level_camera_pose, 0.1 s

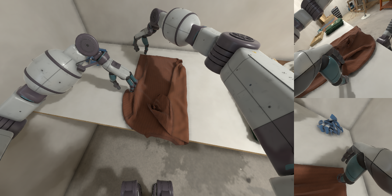R -46 434 757, -3 100 1, -86 -3 52, 53, tips 21 21 153, 30 95 155, 6 95 155. L -126 436 377, 3 100 -1, -99 3 14, 52, tips 22 -22 154, 30 -94 154, 5 -94 155. Base. Head 0 55. Camera 493, 0 82 57, 100 0 0
R489608439497600501414497552053t500500500i500500500m500500500 L468609344503600499401503514052t500500500i500500500m500500500 B500500500 E500500

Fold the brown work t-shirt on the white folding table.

R487615441497600502414497551053m500500499 L468615344503600499401503515052
